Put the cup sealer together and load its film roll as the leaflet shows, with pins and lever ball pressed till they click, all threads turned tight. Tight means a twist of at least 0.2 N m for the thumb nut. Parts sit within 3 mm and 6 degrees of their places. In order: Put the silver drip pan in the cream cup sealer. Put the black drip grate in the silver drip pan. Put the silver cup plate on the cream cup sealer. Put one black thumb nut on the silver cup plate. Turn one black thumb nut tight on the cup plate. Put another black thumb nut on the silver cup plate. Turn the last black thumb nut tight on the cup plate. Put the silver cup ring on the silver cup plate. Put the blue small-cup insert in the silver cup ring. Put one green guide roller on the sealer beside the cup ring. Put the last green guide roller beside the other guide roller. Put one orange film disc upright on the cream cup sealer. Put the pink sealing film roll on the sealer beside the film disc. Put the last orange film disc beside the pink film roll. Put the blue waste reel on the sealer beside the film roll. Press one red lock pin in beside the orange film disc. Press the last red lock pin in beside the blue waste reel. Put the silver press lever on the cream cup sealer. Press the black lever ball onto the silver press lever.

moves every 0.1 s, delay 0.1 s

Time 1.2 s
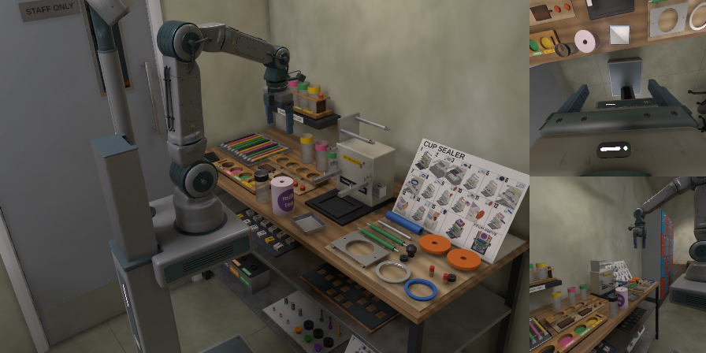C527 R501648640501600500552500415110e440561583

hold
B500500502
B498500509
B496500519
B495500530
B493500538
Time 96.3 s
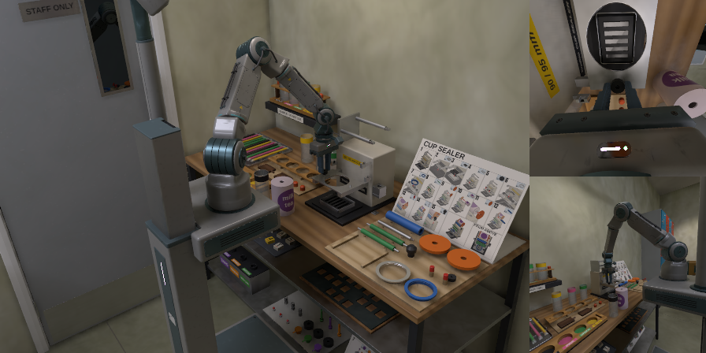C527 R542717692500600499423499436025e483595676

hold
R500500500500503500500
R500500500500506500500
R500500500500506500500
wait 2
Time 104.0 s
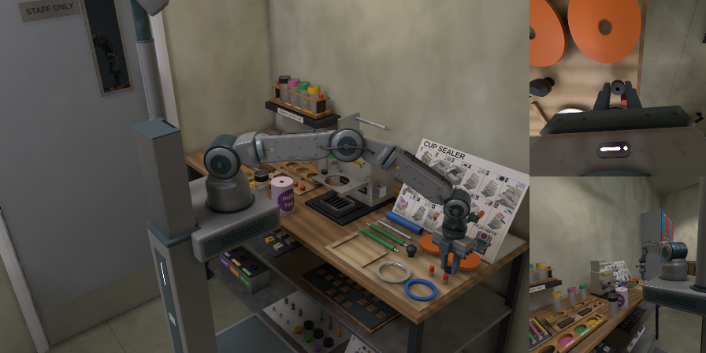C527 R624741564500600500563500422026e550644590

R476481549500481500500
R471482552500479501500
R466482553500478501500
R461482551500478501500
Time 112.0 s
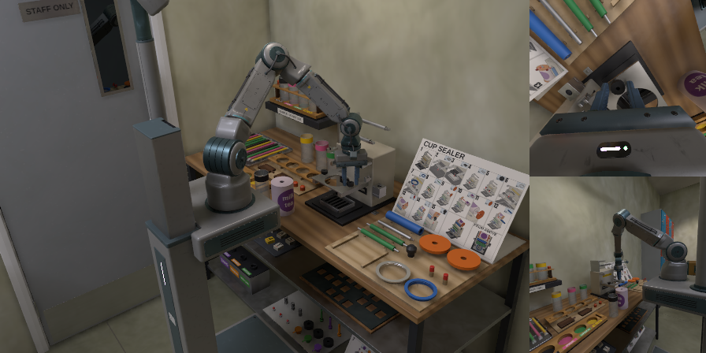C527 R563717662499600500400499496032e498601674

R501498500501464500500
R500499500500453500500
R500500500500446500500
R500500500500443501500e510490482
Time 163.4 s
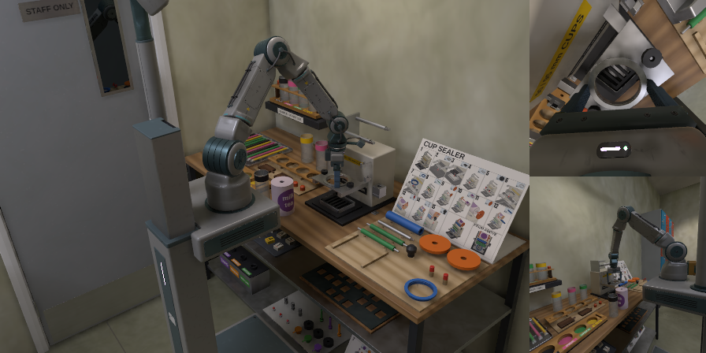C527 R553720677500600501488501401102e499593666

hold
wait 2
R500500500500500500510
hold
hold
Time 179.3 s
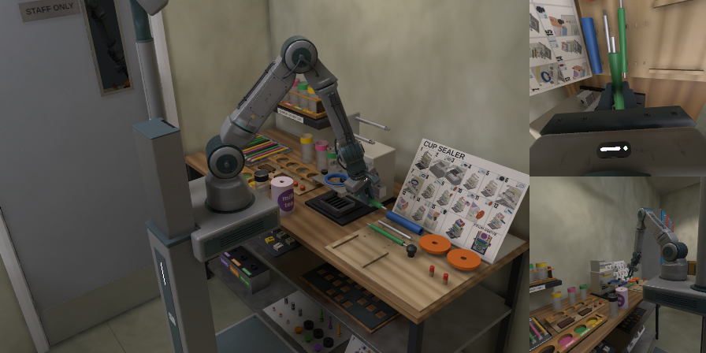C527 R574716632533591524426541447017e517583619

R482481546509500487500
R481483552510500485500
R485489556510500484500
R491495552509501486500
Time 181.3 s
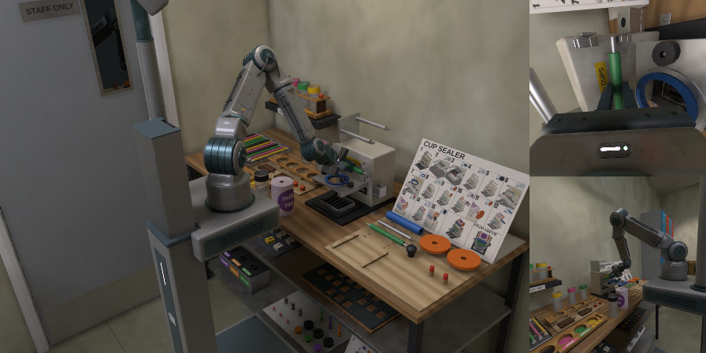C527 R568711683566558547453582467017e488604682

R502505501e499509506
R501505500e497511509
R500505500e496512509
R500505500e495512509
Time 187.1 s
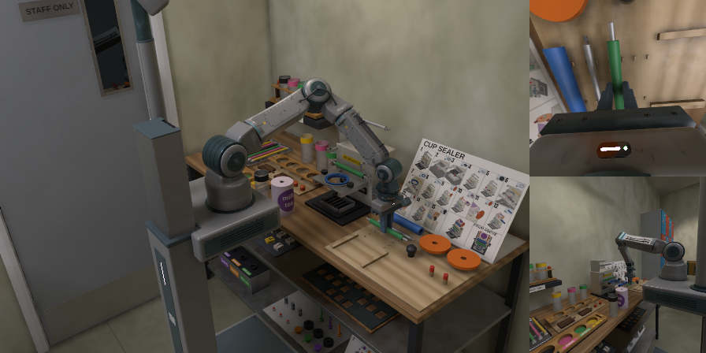C527 R589742623501600501418502442017e532630661

R487451522505500494500
R484446526505500494500
R483445529505500493500
R482447532505500493500e454453505
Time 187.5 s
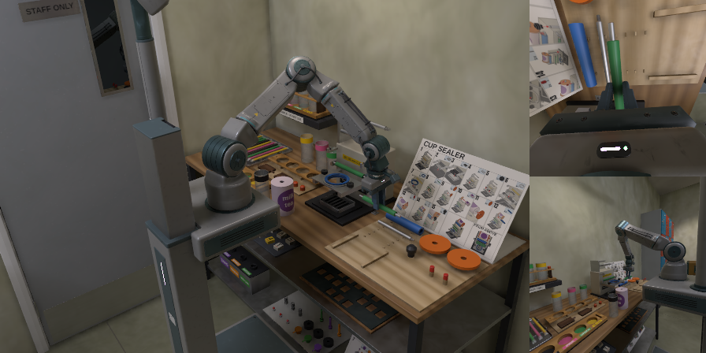C527 R583721633510599508419513443017e520611664

R481449534505500493500e451458503
R480453539505500493500e449462501
R480456543505500493500e448465498
R480464549505500493500e450471499
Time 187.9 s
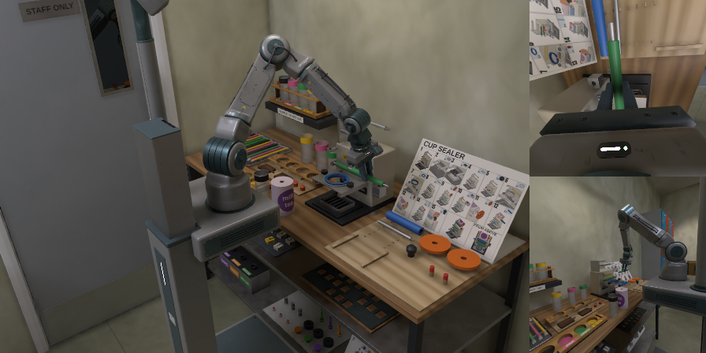C527 R575701648521597515421526444017e500593665

R480473554505500493500e454479500
R481485557505500494500e461488504
R482494556505500494500e468495507
R486501548504500495500
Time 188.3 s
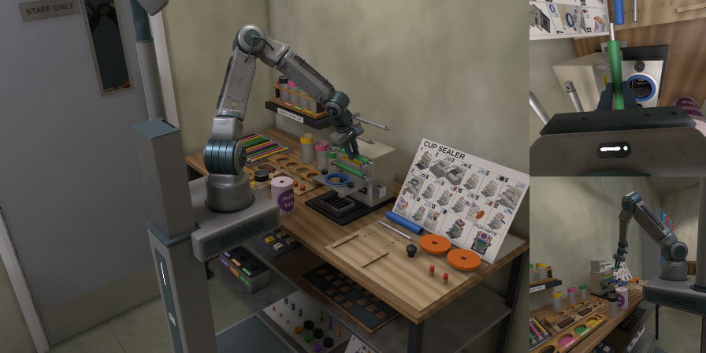C527 R566691670530593522424537447017e481584665

R490505536503500496500
R494509521
R498510509
R500507502
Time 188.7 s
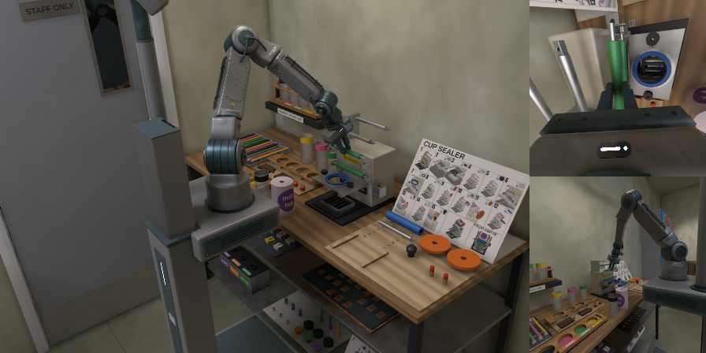C527 R562694683534591525426542448017e474584668

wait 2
R499500500
hold
R500502500
R500503500
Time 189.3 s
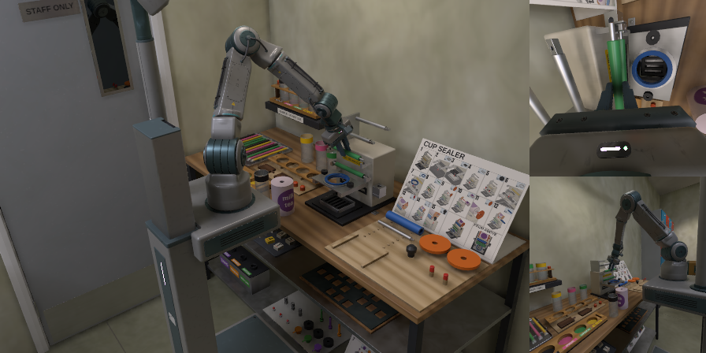C527 R562695683534591525426542448017e475585669

R500505500
R500505500
R500505500500500499500
R500505500
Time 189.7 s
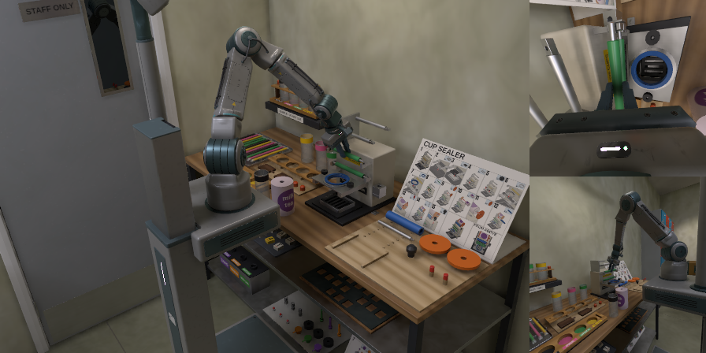C527 R562697683534591525426542448017e476586669

R499505500
R500505500
R500504500
R500503499
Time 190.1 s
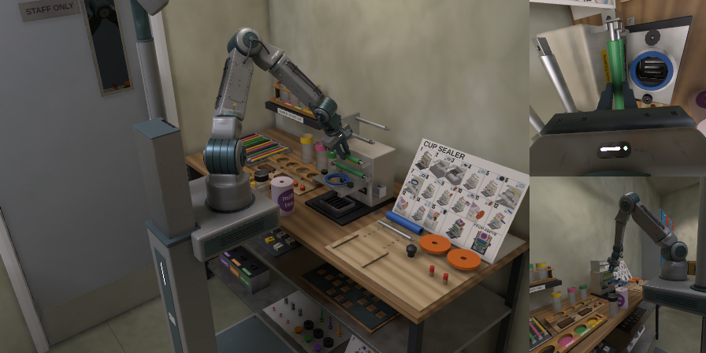C527 R562699684535590525426543448017e477586670

R500502499
hold
hold
R500500500500500500500
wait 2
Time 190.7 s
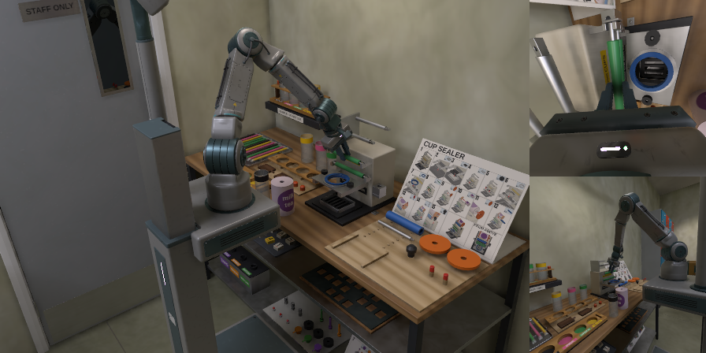C527 R562699683535590525426543448017e477586670

hold
R500500500500500500513
hold
hold
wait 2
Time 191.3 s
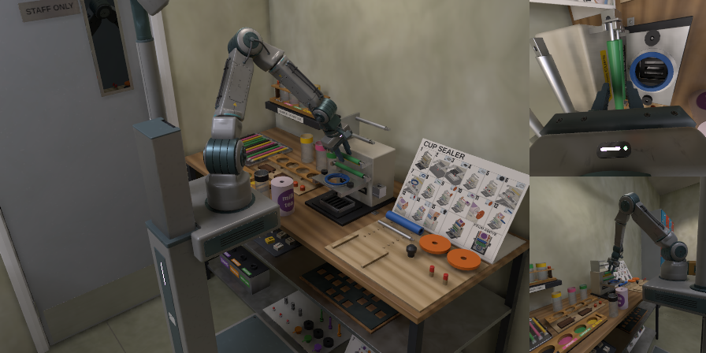C527 R562699683535590525426543448030e477586670

hold
R498495498500500501500
R496490496
R499488490499500500500
R505489483497499499500
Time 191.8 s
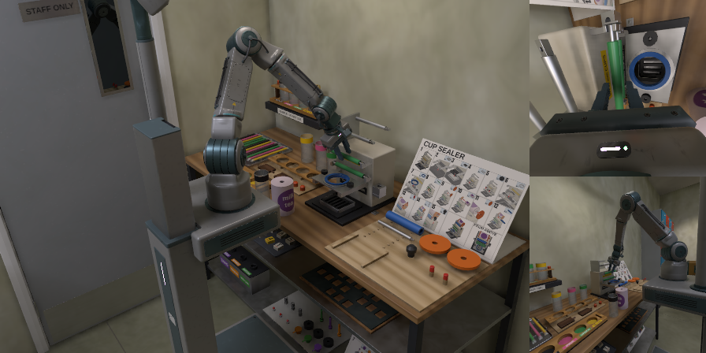C527 R561697682535591525426542448030e476585668

R516490471494499499500
R525492459491498499500e513504501
R532497449489498498500e521510504
R536504445487497498540e529515505
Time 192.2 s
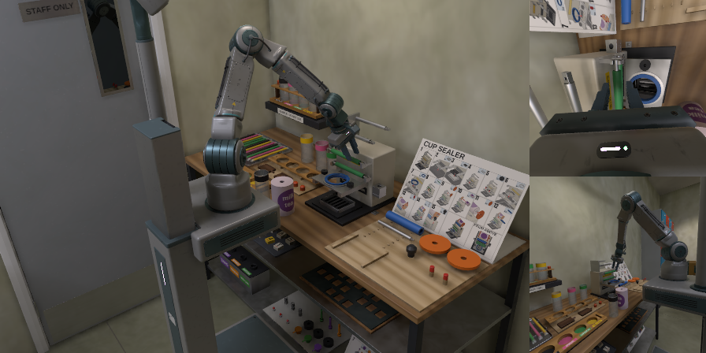C527 R568693669536592517428538442030e478584667

R539514446487497498540e537521506
R540523449487498497540
R539529451486498497540
R539531453486497497539
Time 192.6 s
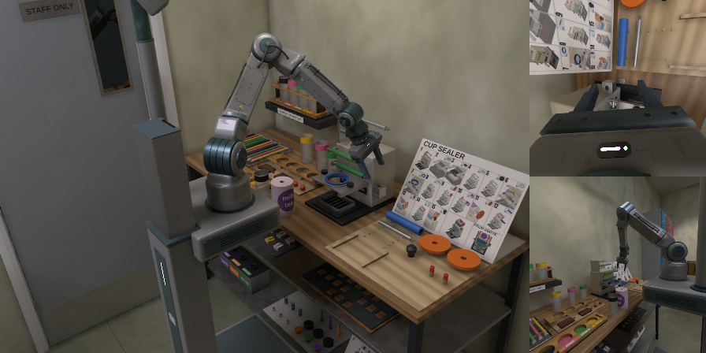C527 R585700647539592501432529433085e493592669

R539533454487497497500e545536500
R539534455487497497500
R538534456487498497500
R538535457487498497500
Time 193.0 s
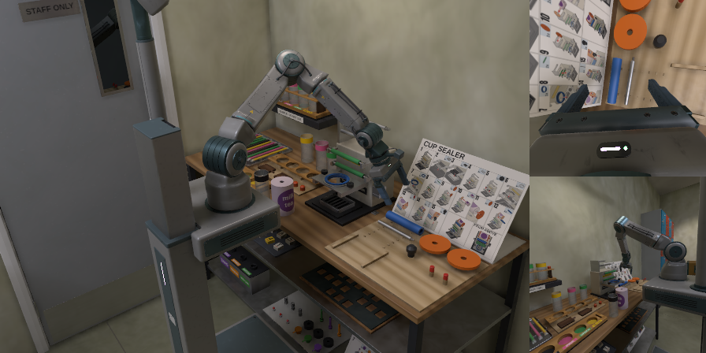C527 R602714628543589485436518426110e512607669

R539535456487497497500e538546490
R539534457487497497500
R536531461488497497500
R532528466490498497500
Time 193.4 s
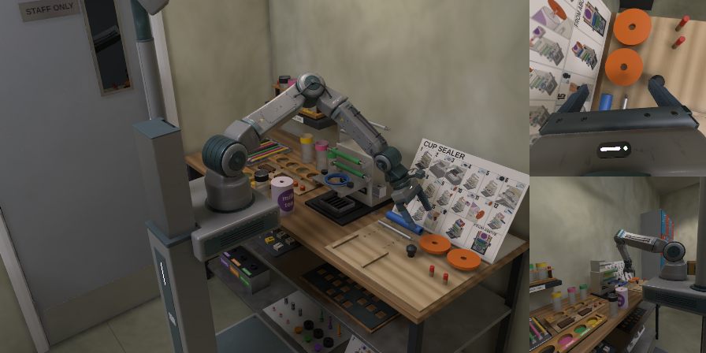C527 R618728610546583470439506421110e528626665

R524520474493498498500
R516513484495499499500
R508505493
hold
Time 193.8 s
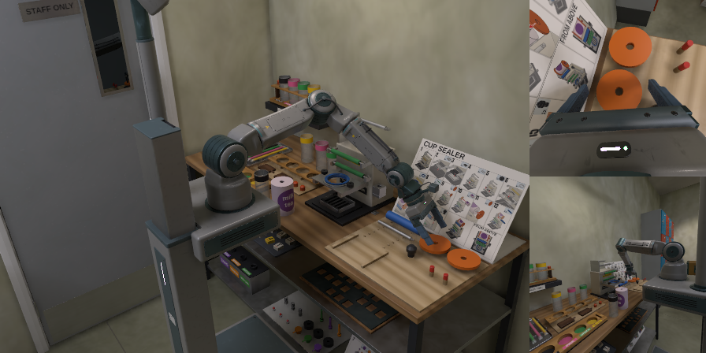C527 R627736600548579464440500420110e536640660

hold
hold
hold
hold
R500504500
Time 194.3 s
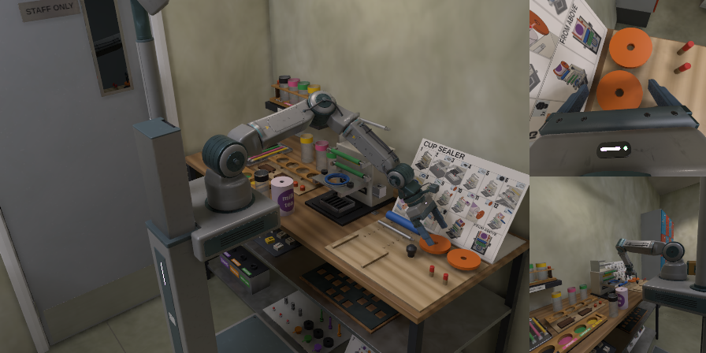C527 R627736600549579464440500420110e536641660

R499509500
R499515499e502507498
R499517499e504509496
R500516500e503509497
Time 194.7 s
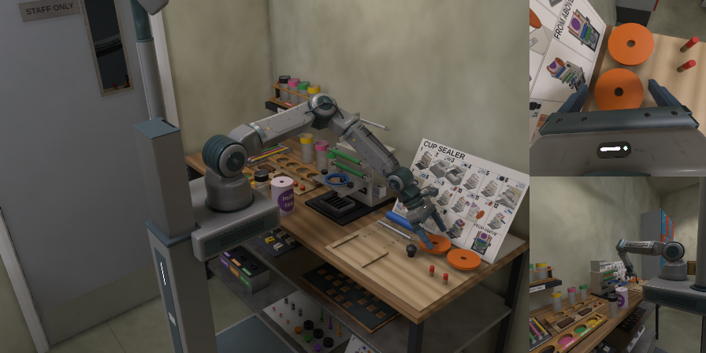C527 R627741600549579463440500420110e537643659

R500512500e502507498
R500507501e501504499
Re500502500
R500500500
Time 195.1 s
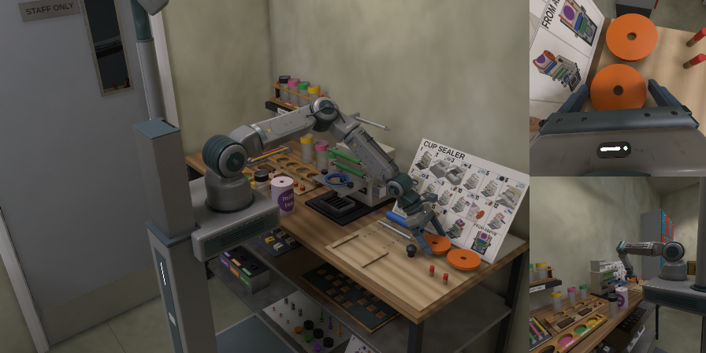C527 R627745600549579463440500420110e538646658

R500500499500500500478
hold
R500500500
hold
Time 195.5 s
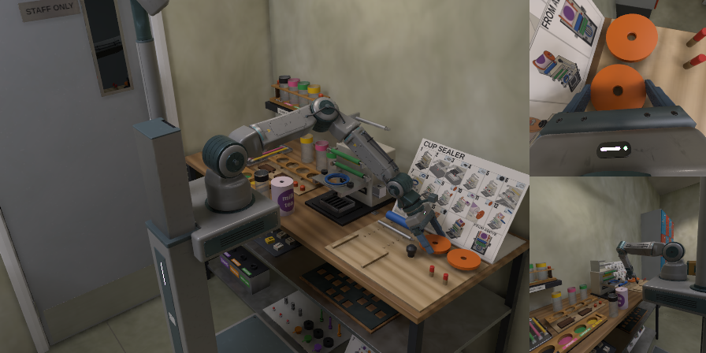C527 R627745600549579463440500420096e538646658

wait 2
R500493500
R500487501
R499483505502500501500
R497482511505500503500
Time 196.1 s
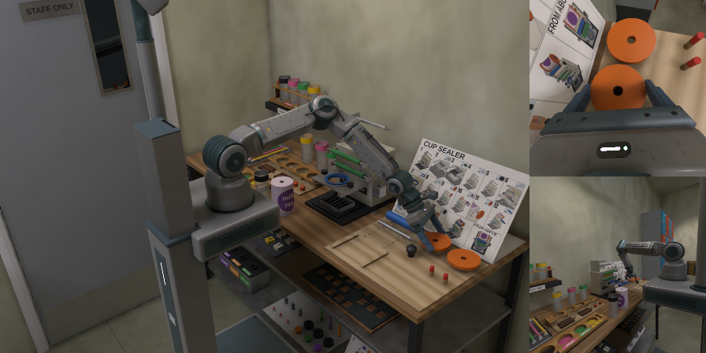C527 R627742600549579464440500420097e538645658

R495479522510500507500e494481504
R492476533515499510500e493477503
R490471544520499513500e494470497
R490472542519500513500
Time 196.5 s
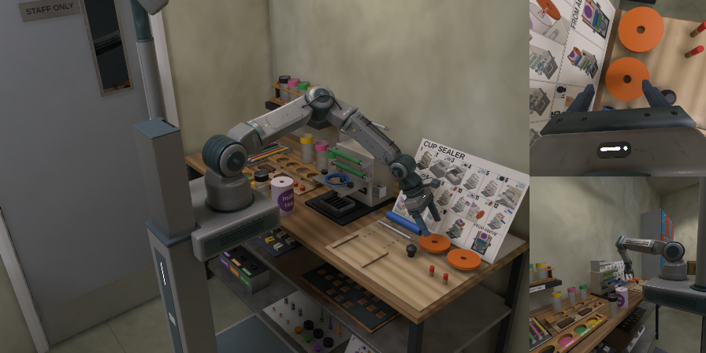C527 R624732611540589478441507420088e535637660

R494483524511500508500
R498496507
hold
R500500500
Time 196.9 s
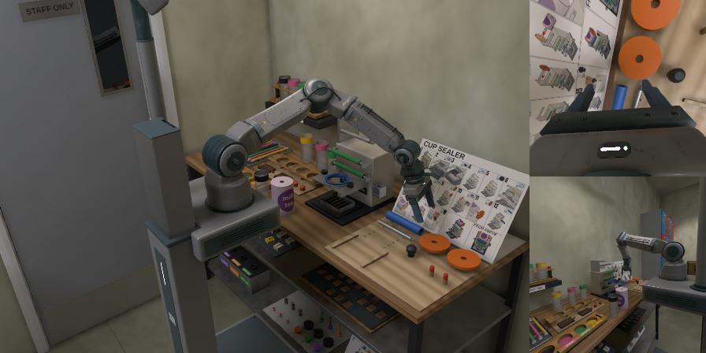C527 R622727619531595491440512421088e534629658

R500502497499499499500
R502505491497498498522
R505509483493496494500
R507513476489494490500
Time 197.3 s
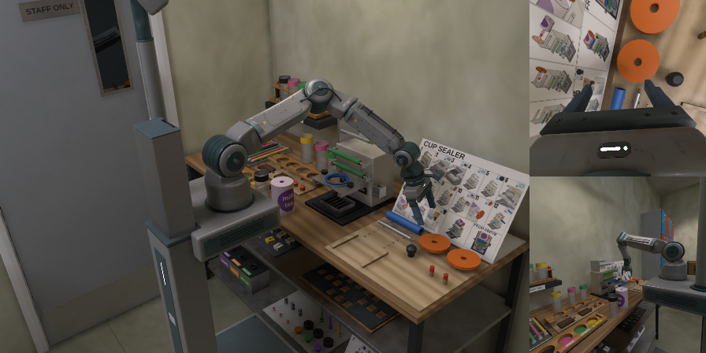C527 R622728617533594488442511419109e534629658

R508515472486492488500
R508514472486491488500e508500487
R507512475487493490500e509496482
R504509481490496493500
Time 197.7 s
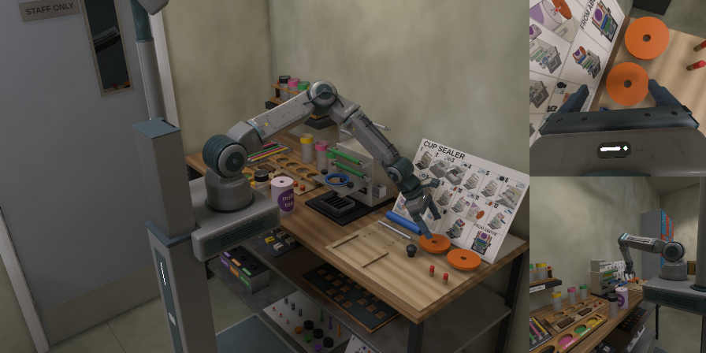C527 R626734606550583477453504412110e537630655

R502506487494497496500e504506496
Re501506501
hold
hold
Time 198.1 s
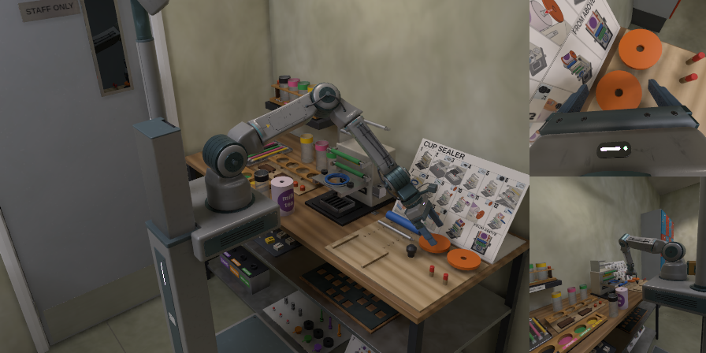C527 R627736601555579473456500410110e539631652

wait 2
R500504500
R500509499
R500515500
R500517500
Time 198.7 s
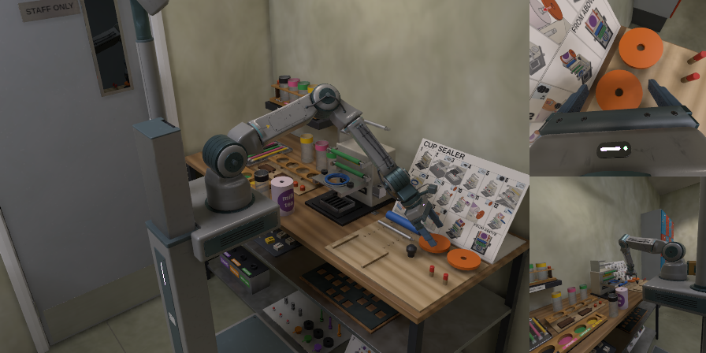C527 R627738601555579473456500410110e539633652

R500515500
R500511500
R500507500
hold
